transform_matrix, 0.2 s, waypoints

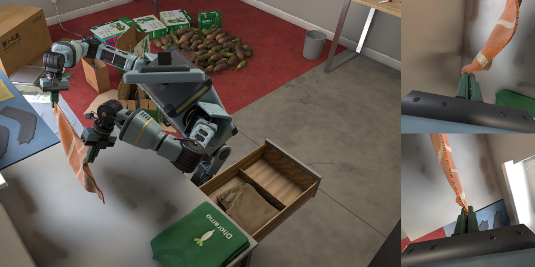R 567 -232 530, 29 18 -94, 96 -1 29, 3. L 565 248 598, 51 -1 -86, -86 2 -51, 4. Base. Camera 741 1213 1558, -42 -61 -68, -83 55 2
right matrix: -0.045 0.956 0.288 0.567 0.983 -0.009 0.184 -0.232 0.178 0.292 -0.940 0.530; gripper: 0.003
left matrix: -0.020 -0.861 0.508 0.565 -1.000 0.019 -0.006 0.248 -0.005 -0.508 -0.861 0.598; gripper: 0.004
base: 0.000 0.000 0.000

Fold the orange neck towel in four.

right matrix: -0.028 0.954 0.299 0.567 0.991 -0.013 0.135 -0.237 0.132 0.300 -0.945 0.530; gripper: 0.001
left matrix: -0.021 -0.894 0.447 0.565 -1.000 0.022 -0.003 0.249 -0.007 -0.447 -0.894 0.578; gripper: 0.000
